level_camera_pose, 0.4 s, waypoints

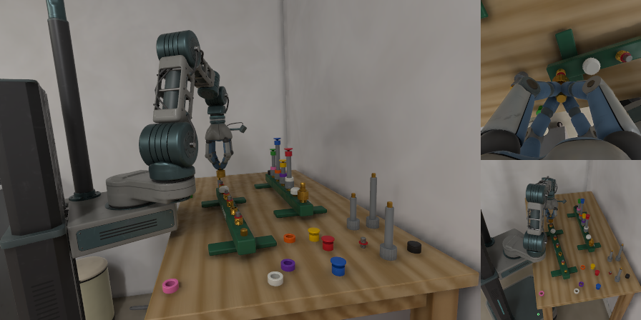R -88 177 1021, 0 100 0, -78 0 -62, 8, tips 0 -12 157, 13 0 156, 0 15 157, -14 0 156. Base. Camera 1150, -1 16 99, 100 6 0
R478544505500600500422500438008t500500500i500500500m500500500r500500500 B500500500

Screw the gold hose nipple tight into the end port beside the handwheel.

R478550506500600500439500421000t500528480i460501465m500456462r540501466
